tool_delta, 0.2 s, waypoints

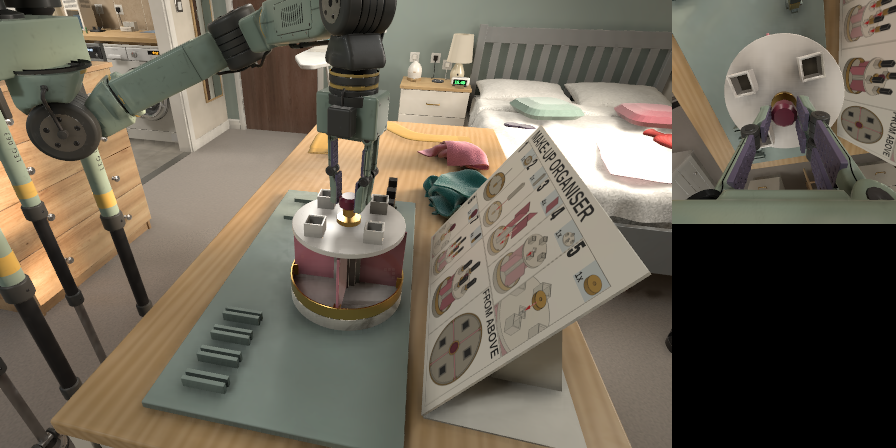R 24 256 504, 0 100 0, 91 0 -41, 30. Base. Camera 458, 1 52 85, 100 -1 0

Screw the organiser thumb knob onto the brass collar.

R500500502500500541470 B500500500
